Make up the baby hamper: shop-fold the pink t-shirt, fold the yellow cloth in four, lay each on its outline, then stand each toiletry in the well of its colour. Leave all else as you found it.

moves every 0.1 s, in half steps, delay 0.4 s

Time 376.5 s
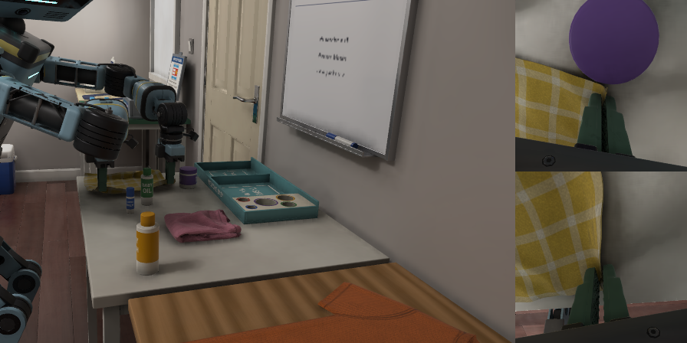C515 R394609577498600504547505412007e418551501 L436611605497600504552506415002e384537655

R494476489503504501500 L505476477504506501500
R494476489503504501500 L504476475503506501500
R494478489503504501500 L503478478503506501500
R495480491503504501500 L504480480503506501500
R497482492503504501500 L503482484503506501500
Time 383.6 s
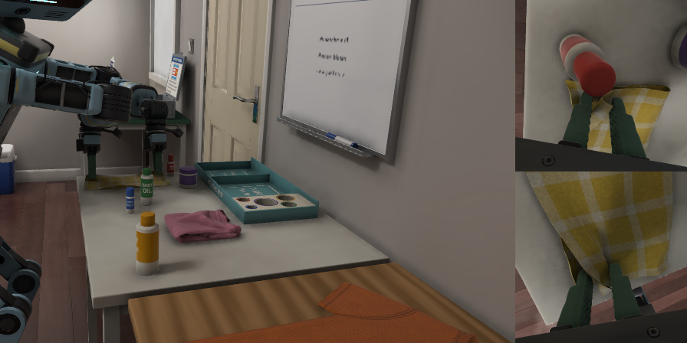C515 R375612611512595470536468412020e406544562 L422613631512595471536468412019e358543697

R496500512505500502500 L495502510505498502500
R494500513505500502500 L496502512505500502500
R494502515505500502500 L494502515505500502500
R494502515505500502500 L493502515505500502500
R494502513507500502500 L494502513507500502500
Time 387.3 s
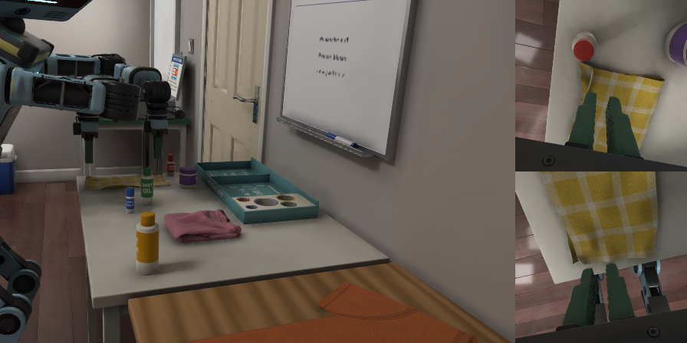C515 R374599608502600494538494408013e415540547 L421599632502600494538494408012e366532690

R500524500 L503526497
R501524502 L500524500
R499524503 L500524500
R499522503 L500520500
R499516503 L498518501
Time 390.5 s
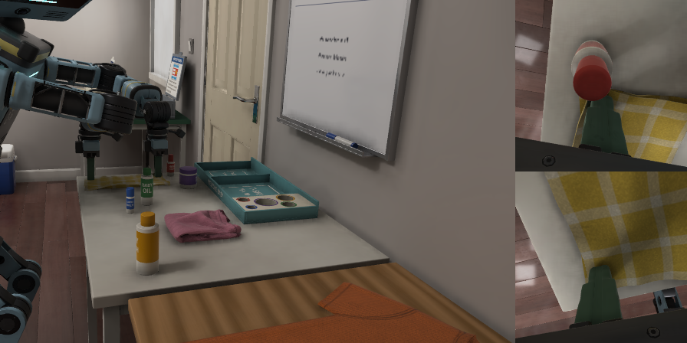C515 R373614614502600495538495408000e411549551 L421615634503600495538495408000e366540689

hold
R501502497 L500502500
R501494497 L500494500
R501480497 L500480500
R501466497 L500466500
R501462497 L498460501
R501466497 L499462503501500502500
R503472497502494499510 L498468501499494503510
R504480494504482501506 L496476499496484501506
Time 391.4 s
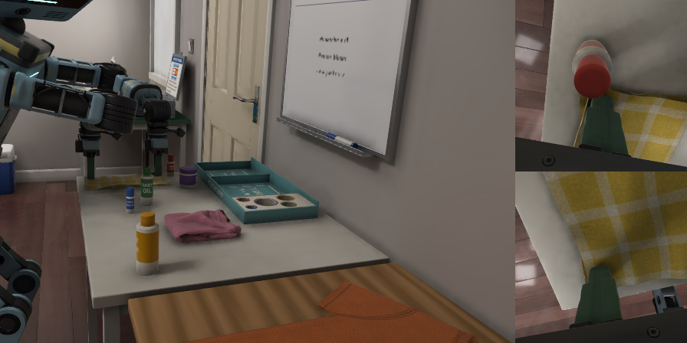C515 R373612614502600495538495408000e411548551 L421613634502600495538495408000e366539690

R505486490506476500500 L490480497494476500508
R506486485506474500500 L486482496493474498500
R508486480508472499507 L482482496493474498503
R511488477509472501500e517484464 L477482495492474501500
R512490475506474500507 L473484495492474501503
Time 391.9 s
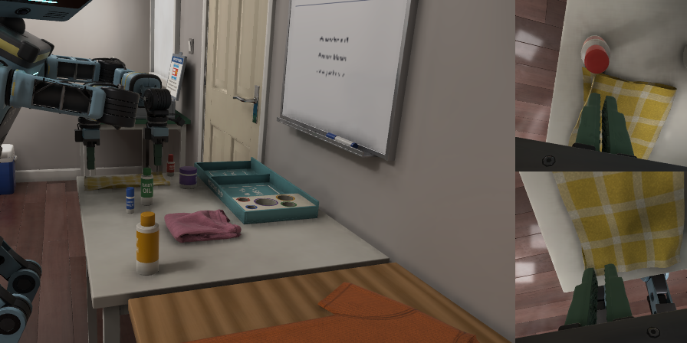C515 R374604613502600497543496410009e413544549 L420604635502600494543494410007e365535691

R514490472506474500500 L470484492494474500500
R513490470506474500503 L468486492494474500503
R513492470507474502500 L467488490494474500500
R514494472507474502503 L467490490494474500503e482492515
R514494472508474499500 L467492490494474500500
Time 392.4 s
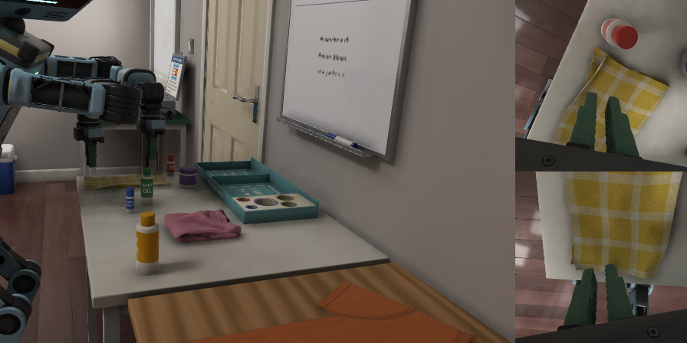C515 R376601608502600504564502423011e417541541 L415599633505599488563488424011e360534696

R510496475508472499503 L469494490492474501503
R509498478506472500500 L468496488492474501500
R510498480506474500500 L469498485492474501500
R510500480505474496500 L471502483492474503500
R511502482502474495503 L469504479494474506503
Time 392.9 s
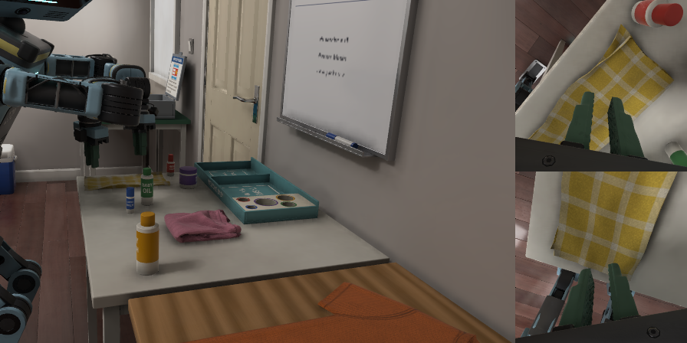C515 R379599601500599510580506440017e420539529 L407596631508598485579484440017e355533701

R511502482502474495500 L468504475494474506500
R511502482503474497500 L466506469493474505500
R511504482505472496500 L467508465493474505500
R511504483504472494503e502490474 L466510463493474505503
R511504483502474495500 L467510461494474506500e515510488
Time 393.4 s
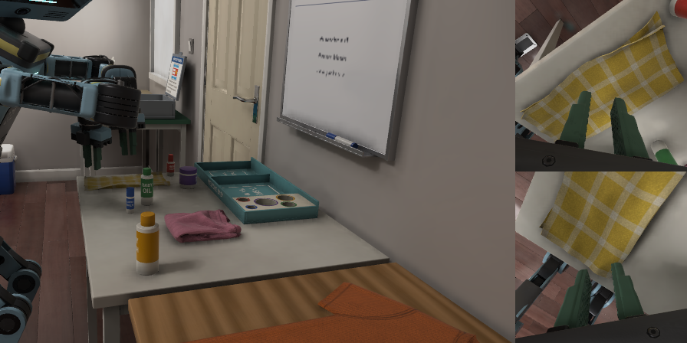C515 R382598594499599515593507464023e422539519 L398596627511597480592483465023e351534703

R509504484502474495500 L467510461494474506500e518508485
R510504486504474494500 L470510462493474505500
R510504486504474494503 L470510464493474505503
R509502489505474496500 L474510467491474505500
R507502489503472497500 L479508469491474505500
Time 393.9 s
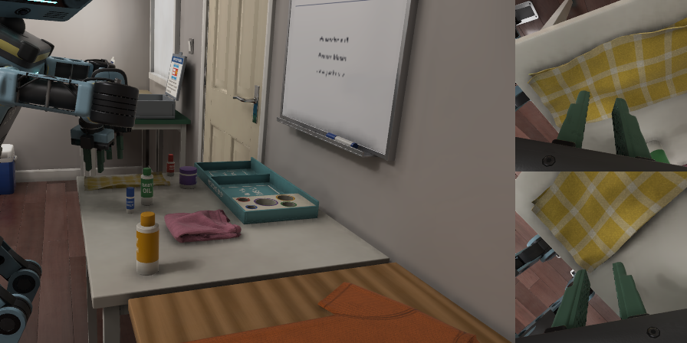C515 R385599589499598518599503489026e422537512 L389598618512597477598486489026e353538702

R506504492502472495500 L483508474494474506500
R504502494504474494503 L486506479494474506503
R503502497504474494500 L491504486493474505500
R501500497503480497500 L495502491494480502500
R500500500502490499500
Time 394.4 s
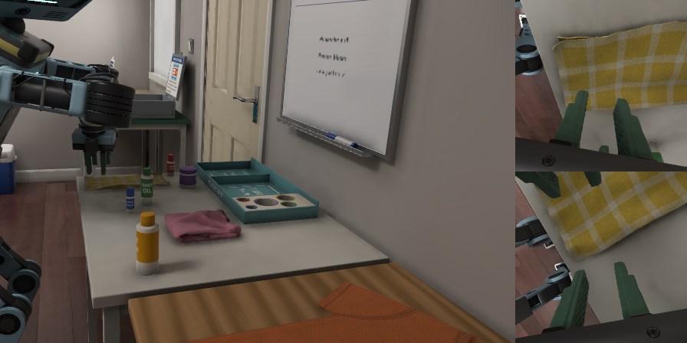C515 R387600586498598521599499514029e422536506 L381600608513596474598490514029e357543698

L500500500
L500500500500500500500
hold
L500500500
B497502503
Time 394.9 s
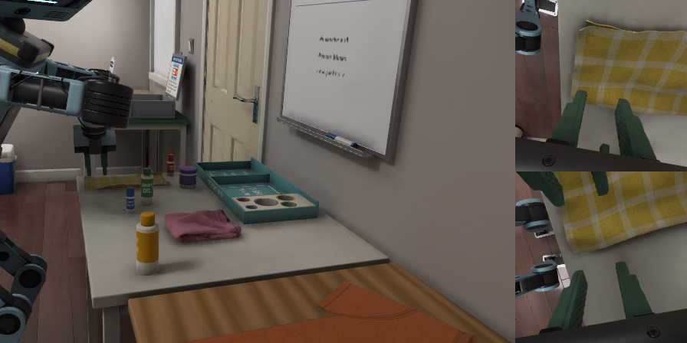C515 R388600585497597523594495533032e421536503 L379601605515595472594495533032e357547696

B491507512
B485512520
B485513520
B491508511
hold
R509502495500500500500
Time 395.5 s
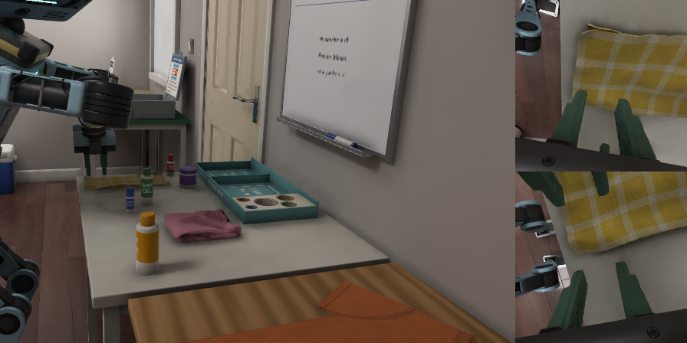C515 R387600587496597523594495534032e420536505 L377602606515595473594495534032e354546698

hold
hold
R497500503
hold
hold
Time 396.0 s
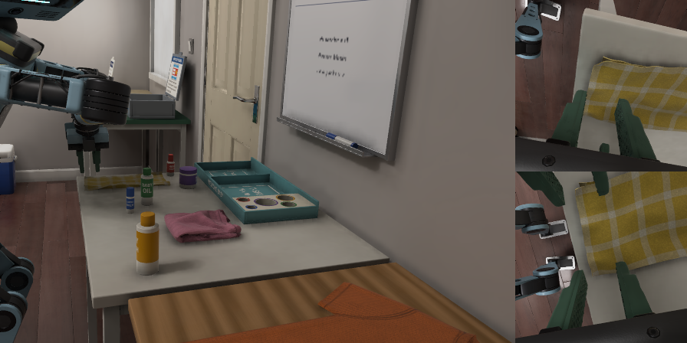C515 R381600592496597523592495538032e418536512 L371601611517595473592495538032e344546702

hold
hold
R500504500 L500504500
R500508500 L500508500
R500514500 L500514500
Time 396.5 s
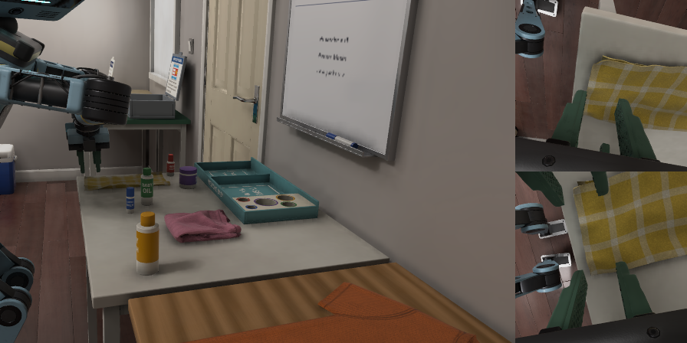C515 R381600592496597523592495538032e418536512 L371601611517595473592495538032e344546702

R498518501 L500518500
R497522499 L500524500
R497526499 L498526501
R498528501 L499528503
R496528501501500497503 L499528503502500499503
R498524501 L501524502
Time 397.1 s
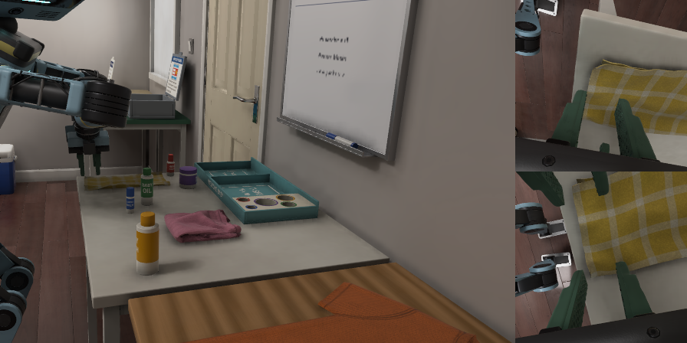C515 R381603592496597523592495538032e418538512 L371604611517595473592495538032e344548701

R498520501 L500520500
R500514500 L500516500
R498510501 L500510500
R500506500 L500504500
L500502500
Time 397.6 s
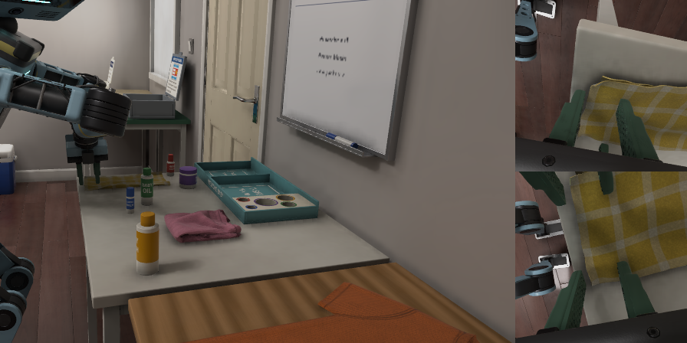C515 R380610592497597523592494538035e417543513 L370611612517595474593494537035e343552701

hold
hold
hold
hold
R500502500 L502502499
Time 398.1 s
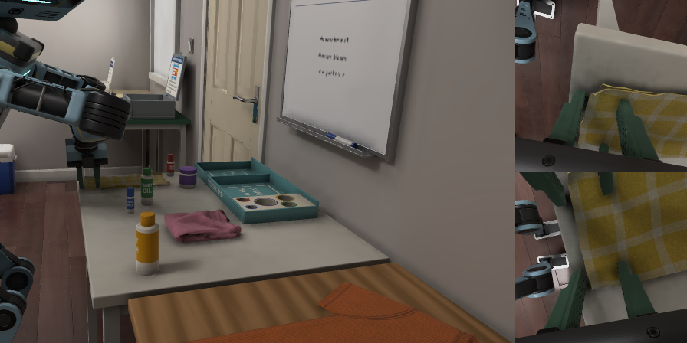C515 R380613592497597523592493538035e417544513 L370614611517595474593494537035e342554701

R498506501 L502504499
R498506501 L501506497
R501506502 L499506498
R501506502 L499506498
R501506502
R501506502
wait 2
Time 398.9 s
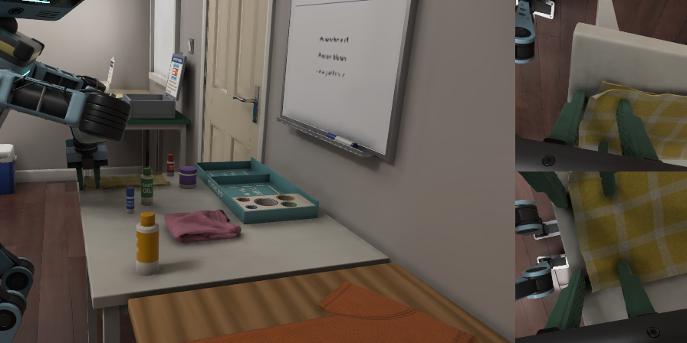C515 R380614592497597523592493538035e417545513 L371614611517595474593494537035e342554700

R501506502500500500496 L502504499500498500497
R503506501
R505504502502502499493 L504504501499500498495
R508504504 L506504500
R508504504500500500496 L507504502500500500495
R508506504 L508504504
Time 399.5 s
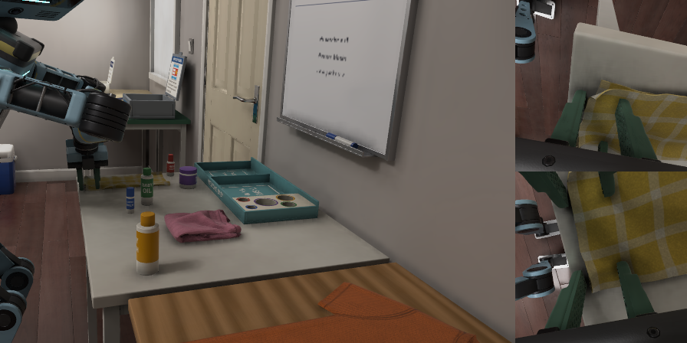C515 R379614592497597523592494538032e417545513 L371614611517595474592494538032e342554700

R505506502500500500496 L505504502500500500497
R505506502 L505506502
R506504500500500500496 L505506502500500500496
R507506502 L506504504
R507506502500500500496 L506506504501498502496
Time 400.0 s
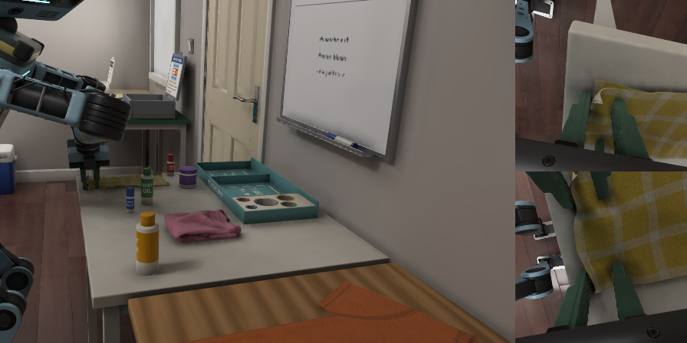C515 R381614593497597523592494538021e417545513 L372614611517595474592494538020e342554701

hold
R504506501498502501497 L505506502501500502496
R507506502 L506506504
R507506502498500501495 L506506504500500500495
R506506500500500500495 L506506504500500500495
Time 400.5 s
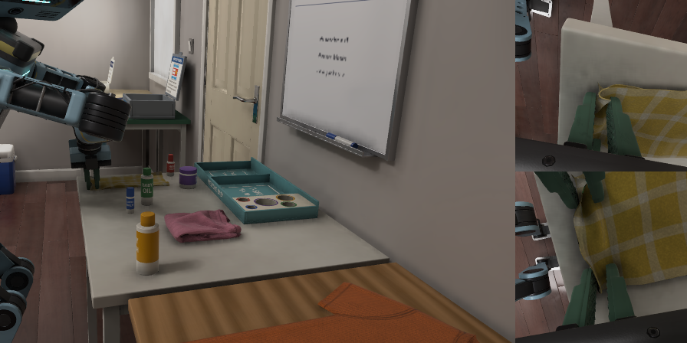C515 R382614594497597524592493538013e417545513 L373614612517595473592494538014e342554701

R504506501
hold
L501506502
hold
L501506502501498502490
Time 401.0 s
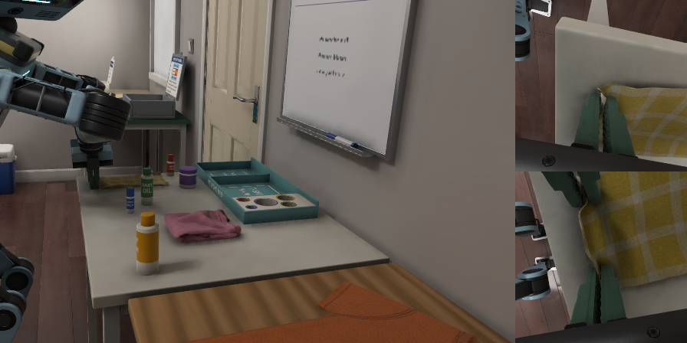C515 R383614594497597524592493538003e417545513 L374614612517595473592494537006e342554701

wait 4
R504504499 L501504502503500501500
R504500499 L501500504
R506494498 L501494504
R506486498 L501488504
R506478498 L501482504
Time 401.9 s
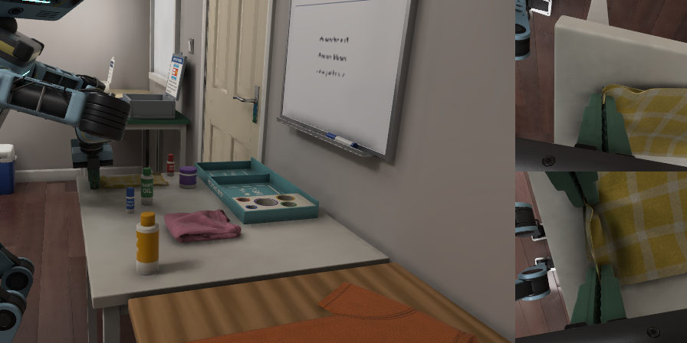C515 R383614594497597524592493538003e417545513 L374614612517595473592494538002e342554701

R506476498498500501500 L502478506
R506474498 L502476506
R506474500 L504476505
R508472499 L506474506503500501500
R513470502 L509470507
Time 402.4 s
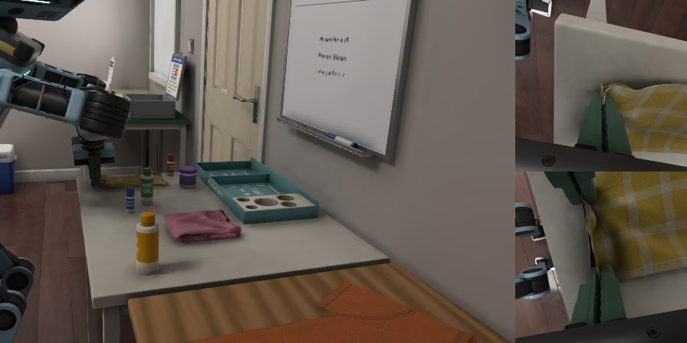C515 R384611594497597524592493538003e417543512 L375611613517595474592494538002e342552701

R518464504 L514466510
R521460505 L518462511
R523458507 L521458512
R523458507e503466501 L522456514e504464505
R523458507 L522456514
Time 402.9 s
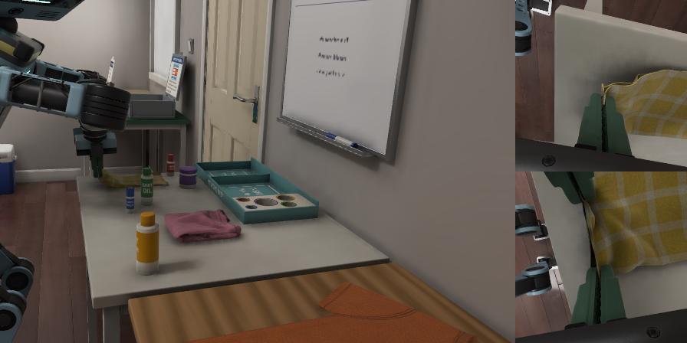C515 R385604594497597523592494538003e418538512 L376605613517595474592494538002e343548702

R524458509 L522458514
R523464507 L521464512502500499500
R521470505 L518468511
R516478503 L513476508
R511484500 L509486507
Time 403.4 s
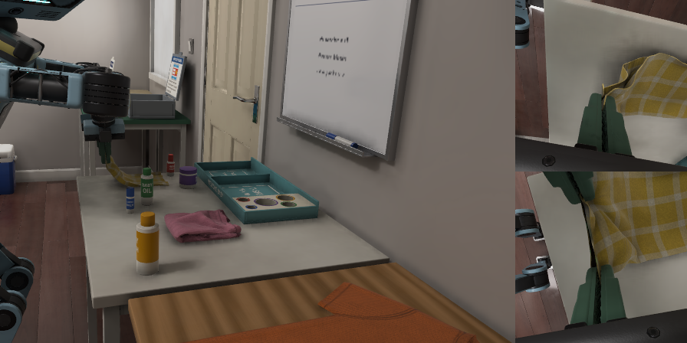C515 R391594597497597523592494538003e418531512 L381595616517595474592494538002e345541703

L502494506
hold
R501500497
hold
L501498504
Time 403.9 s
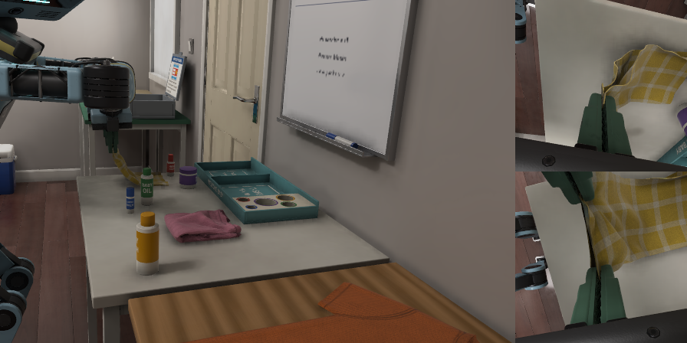C515 R396585599497597523592494538003e418527512 L386586617517595474592493538002e345537703

R506494500 L504494505
R511488502 L509488507
R517478505 L514476510
R522468507499500498500 L521466512
R529458511 L528458514
R532454512 L531454515
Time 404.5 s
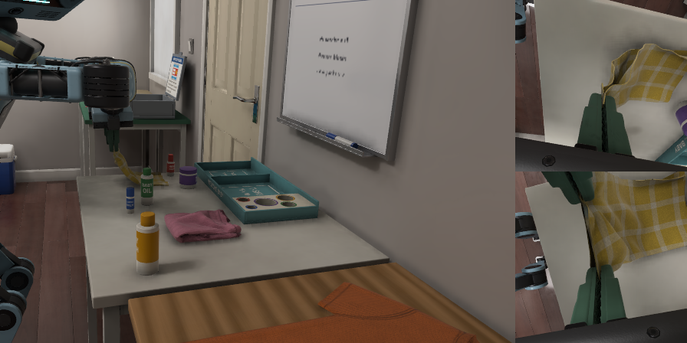C515 R397584599497597523592494538003e418527512 L387585618517595474592493538002e345536703

R534450513 L532450514
R534450513e498468513 L532448514e508468493
R532450514499498498500 L532450514e508468493
R530454513 L530452513e505474496
R525458510499500498500 L525456512e506478494
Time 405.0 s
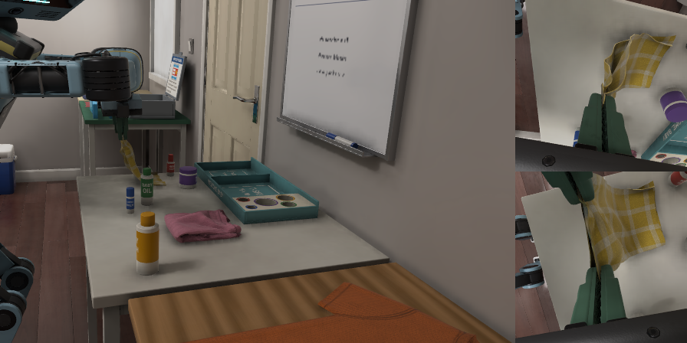C515 R403574602497597524592494538003e418523513 L394575621517595474592494538002e346532702

R524460509 L523458511501500497500e504476494
R522458509499500498500 L522460509
R522458509501500497500 L520458510501500497500
R522460507501500497500 L520458510
R522460507 L520458510501500497500
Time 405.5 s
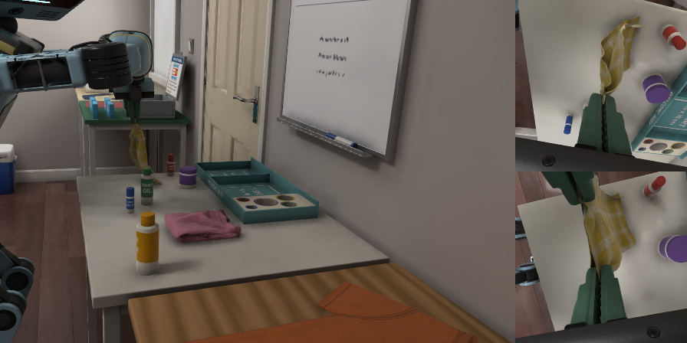C515 R410563605498597523592493538003e417516515 L401564624517595474592494538002e348525700

R522462509499500498500 L520462510
R522464509499500498500 L520464510501500497500
R522468509501500497500 L520468510
R522472509501500496500 L520472510
R525476510 L525474510501500497500
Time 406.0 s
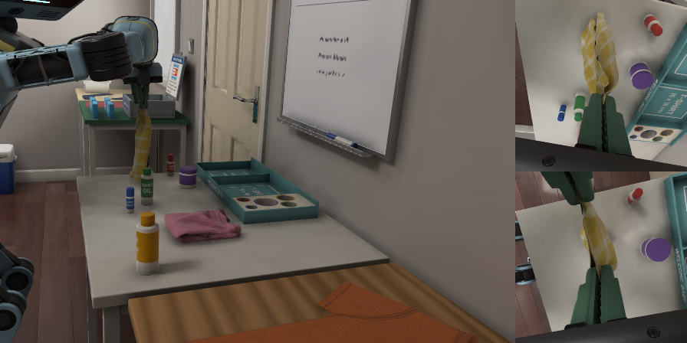C515 R417551607499597524592491538003e417511518 L407552626519595475592491538002e350519699

R527476512 L528476514
R529478515501500497500 L529478517501500497500
R530478519e495486521 L530478519
R532480519e493484523 L531478521501498497500
R530482519501500497500 L528480520
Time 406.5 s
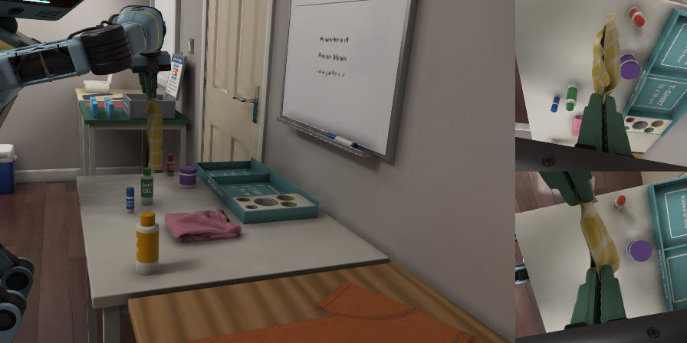C515 R422543610501597524592489538003e416508522 L413544628521595475592490538002e351515696

R527486518 L526484519501500497500
R522486516 L523486517
R517490511499502498500 L517490513501500497500
R511494507 L511494509
R507496502501500497500 L506496504502500499500
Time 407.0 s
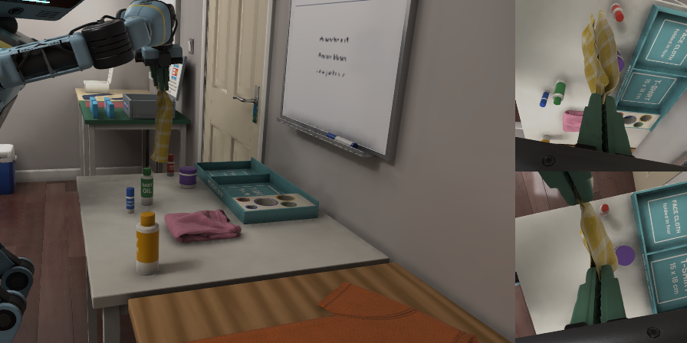C515 R431537615503597525592487538003e415505528 L422538634522594476592488538002e353513694

L501498502502500499500
R500500500
R500502500
hold
L500500500
